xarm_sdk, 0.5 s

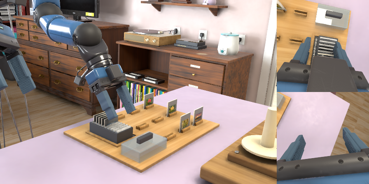R 585 -229 207, 59 2 -81, 44 -85 30, 94. L 607 61 80, 59 -5 -81, -8 -100 0, 59. Camera 1096 -548 378, -56 78 -30, 81 59 4
right.set_servo_cartesian([585.1, -228.9, 207.3, 159.6, -30.3, 37.8])
right.set_gripper_position(850)
left.set_servo_cartesian([607.4, 60.6, 80.2, 179.9, -36.2, -4.3])
left.set_gripper_position(536)

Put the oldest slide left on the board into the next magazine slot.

right.set_servo_cartesian([585.4, -228.6, 207.1, 159.6, -30.3, 37.8])
left.set_servo_cartesian([672.7, 142.2, 84.6, 179.7, -38.3, -4.2])
